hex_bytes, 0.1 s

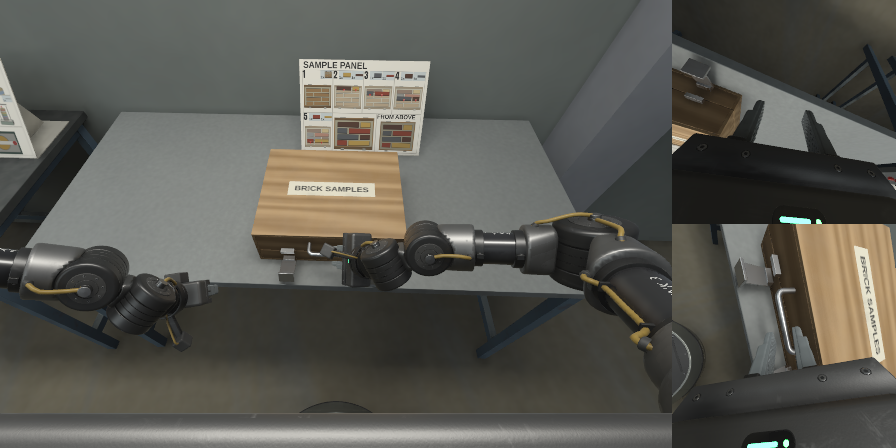R 4 661 378, -41 75 51, 3 -55 83, 24. L -308 670 291, 2 88 48, -99 9 -13, 53. Base. Head 0 54. Camera 782, 0 81 58, 100 0 0

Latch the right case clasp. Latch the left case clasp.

7EB7E37E47F07C8772BBD8097B88147EA7E081083B800800800800800
